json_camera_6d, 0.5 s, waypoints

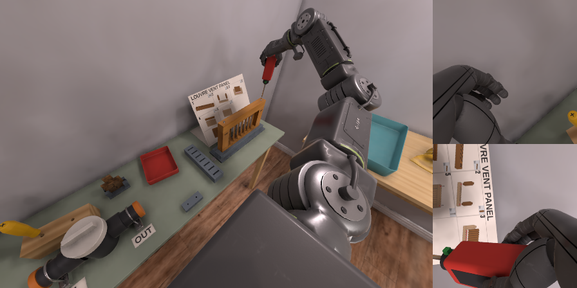R 242 -361 652, 20 19 96, -94 -24 25, 35, tips 13 14 105, 15 62 105, 2 62 105, -11 61 102, -23 61 92. L -573 142 172, -9 59 80, 62 66 -42, 63, tips 13 -2 104, 18 -77 105, 4 -77 105, -11 -77 102, -23 -76 91. Base. Head -44 47. Camera 1438, 0 -68 -74
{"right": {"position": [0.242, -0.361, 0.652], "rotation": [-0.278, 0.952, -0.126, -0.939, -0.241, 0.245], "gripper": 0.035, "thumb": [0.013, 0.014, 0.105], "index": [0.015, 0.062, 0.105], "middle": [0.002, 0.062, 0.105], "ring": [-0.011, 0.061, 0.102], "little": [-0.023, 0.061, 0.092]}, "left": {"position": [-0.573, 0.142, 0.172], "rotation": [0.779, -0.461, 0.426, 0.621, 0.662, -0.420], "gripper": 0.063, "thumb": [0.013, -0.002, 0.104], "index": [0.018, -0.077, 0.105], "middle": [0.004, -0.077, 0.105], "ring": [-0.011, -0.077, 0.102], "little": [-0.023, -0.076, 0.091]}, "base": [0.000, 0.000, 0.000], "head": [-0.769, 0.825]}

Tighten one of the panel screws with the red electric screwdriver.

{"right": {"position": [0.241, -0.364, 0.648], "rotation": [-0.242, 0.960, -0.138, -0.954, -0.210, 0.216], "gripper": 0.020, "thumb": [0.015, 0.060, 0.084], "index": [0.017, 0.037, 0.096], "middle": [0.003, 0.048, 0.101], "ring": [-0.010, 0.056, 0.101], "little": [-0.023, 0.059, 0.092]}, "left": {"position": [-0.574, 0.143, 0.172], "rotation": [0.779, -0.462, 0.425, 0.621, 0.662, -0.420], "gripper": 0.063, "thumb": [0.013, -0.001, 0.104], "index": [0.018, -0.077, 0.105], "middle": [0.004, -0.077, 0.105], "ring": [-0.011, -0.077, 0.102], "little": [-0.023, -0.078, 0.090]}, "base": [0.000, 0.000, 0.000], "head": [-0.768, 0.825]}
